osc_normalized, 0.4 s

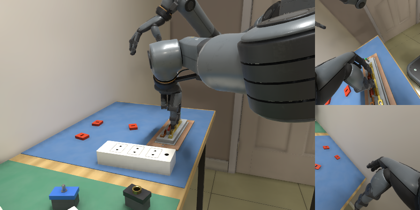R 534 -289 228, 0 0 -100, 100 0 0, 96, tips 17 -13 122, 29 106 123, 6 107 125, -18 107 121. L 429 -35 48, 0 0 -100, 7 100 0, 13, tips 17 -26 123, 25 -66 125, 6 -44 67, -13 -42 59. Base. Camera 425 622 296, 8 -95 -30, -100 -8 -1

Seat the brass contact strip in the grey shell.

[0.000, 0.000, 0.000, 0.000, 0.000, 0.000, -1.00, 0.000, 0.000, 0.000, 0.000, 0.000, 0.000, 0.000, 0.000, 0.000, 0.000, 0.000, 0.000, 0.024, 0.089, -0.019, 0.000, 0.000, 0.000, 0.75, 0.000, 0.000, 0.000, 0.000, 0.000, 0.000, 0.000, -0.003, 0.029, 0.001, 0.007, 0.028, 0.000, 0.000, 0.000]
